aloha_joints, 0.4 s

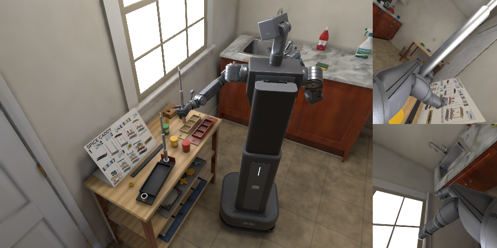R joints 32 22 -28 137 25 -69 134, 487 -9 492, 34 94 9, 87 -28 -41, 81, tips 13 -10 103, 18 89 104, 3 90 105, -11 90 102, -24 88 86. L joints 64 1 134 128 120 -11 -76, -21 559 277, -26 96 -7, 96 26 -3, 16, tips 12 -5 105, 17 -34 56, 4 -33 56, -9 -29 54, -18 -30 55. Torso joints 832. Base. Camera -1224 213 1217, 75 17 -64, 19 -98 -4
[1.113, 0.026, 2.342, 2.231, 2.092, -0.193, -1.323, 0.20, 0.012, -0.005, 0.105, 0.017, -0.034, 0.056, 0.004, -0.033, 0.056, -0.009, -0.029, 0.054, -0.018, -0.030, 0.055, 0.563, 0.378, -0.482, 2.398, 0.433, -1.209, 2.335, 1.00, 0.013, -0.010, 0.103, 0.018, 0.089, 0.104, 0.003, 0.090, 0.105, -0.011, 0.090, 0.102, -0.024, 0.088, 0.086, 0.832, 0.000, 0.000, 0.000]

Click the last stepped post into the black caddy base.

[1.117, 0.022, 2.339, 2.236, 2.088, -0.186, -1.324, 0.23, 0.012, -0.005, 0.105, 0.017, -0.037, 0.050, 0.005, -0.035, 0.049, -0.009, -0.031, 0.047, -0.017, -0.033, 0.053, 0.563, 0.380, -0.480, 2.394, 0.436, -1.205, 2.333, 1.00, 0.013, -0.010, 0.103, 0.018, 0.089, 0.104, 0.003, 0.090, 0.105, -0.011, 0.090, 0.102, -0.024, 0.088, 0.086, 0.833, -0.062, -0.002, 0.232]
